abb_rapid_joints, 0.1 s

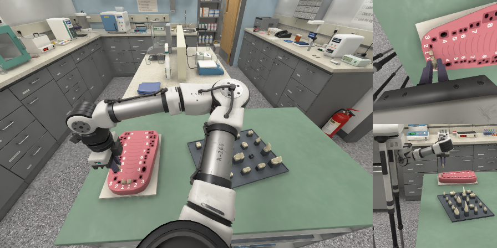R joints 28 109 -84 126 108 -85 7, 544 229 158, 0 -1 -100, 100 1 0, 13. Torso joints 670. Base. Head -3 42. Camera 253 -5 608, 74 -5 -67, -6 -100 0
MoveAbsJ [28.1,108.6,-84.2,125.5,108.5,-84.6,6.6], vmax, fine, tool0;
g_MoveTo 12.8;
Set_torso [669.9];
Set_base [0.0,0.0,0.0];
Set_head [-3.5,42.0];

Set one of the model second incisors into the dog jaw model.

MoveAbsJ [24.5,107.8,-87.5,125.7,105.9,-81.9,10.2], vmax, fine, tool0;
g_MoveTo 0.0;
Set_base [-0.3,0.1,0.0];
Set_head [-3.4,42.0];
